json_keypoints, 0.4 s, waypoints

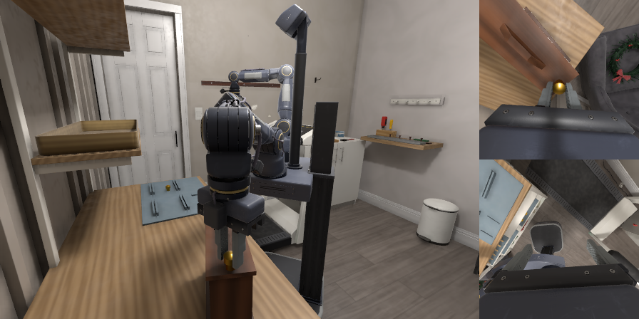R 388 -218 395, 0 0 -100, 0 -100 0, 110. L -27 801 207, 0 0 -100, -95 30 0, 25. Base. Camera -165 1108 471, 35 -90 -25, -93 -36 0
{"right": {"points": [388.0, -217.5, 515.4, 388.0, -152.6, 395.4, 387.8, -282.6, 395.5]}, "left": {"points": [-27.0, 801.6, 326.9, -48.3, 808.0, 206.9, -5.6, 794.8, 206.9]}, "base": [0.0, 0.0, 0.000]}

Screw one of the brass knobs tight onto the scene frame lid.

{"right": {"points": [388.2, -218.2, 515.3, 388.3, -153.1, 395.3, 388.1, -283.1, 395.3]}, "left": {"points": [-27.5, 801.3, 327.1, -31.7, 810.1, 207.1, -23.0, 792.1, 207.2]}, "base": [0.1, 0.1, -0.001]}
